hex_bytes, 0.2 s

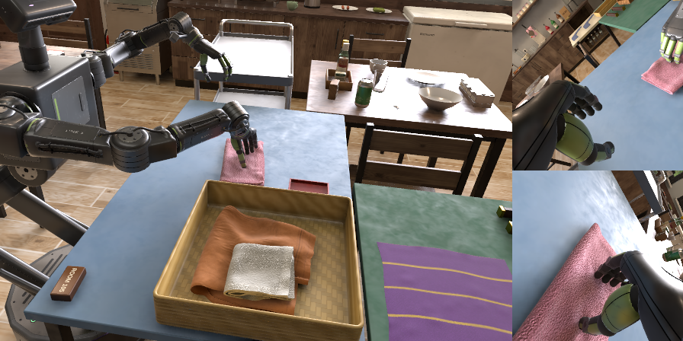R -8 647 1136, 23 97 2, -1 -2 100, 63, tips 15 7 125, 21 85 126, 4 86 125, -13 87 122, -28 89 109. L -118 488 1430, 19 98 -5, -94 20 26, 51, tips 15 -14 124, 21 -79 125, 4 -80 125, -13 -81 121, -28 -83 109. Base. Camera 667, 3 52 85, 100 -5 0

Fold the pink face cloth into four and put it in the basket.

7FF8008058008008006268068567F87FE7D57F28007E48067FF7C28007F57C77FF800800800800800800781800800800800800800800800800800800800800800800800800800
